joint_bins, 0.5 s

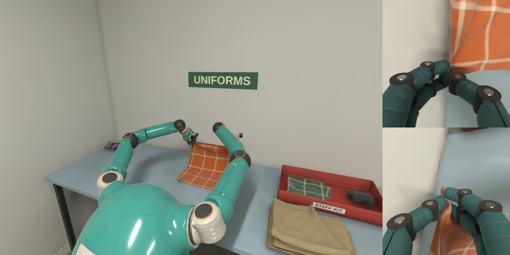R joints 134 38 -77 53 55 -91 -149, 777 -151 187, 59 -40 -70, -80 -31 -51, 0, tips 0 -7 147, 12 5 147, -12 3 148. L joints 131 61 -78 78 -112 69 -127, 766 182 186, 72 1 -70, -70 -2 -72, 0, tips 0 0 144, 12 -4 147, -12 -2 147. Torso joints 303. Base. Camera -417 -470 735, 83 46 -32, 48 -88 -3

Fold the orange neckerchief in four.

133 135 131 141 130 118 130 0 128 128 128 128 128 128 128 128 128 134 133 131 137 132 137 130 0 128 128 128 128 128 128 128 128 128 128 128 128 128
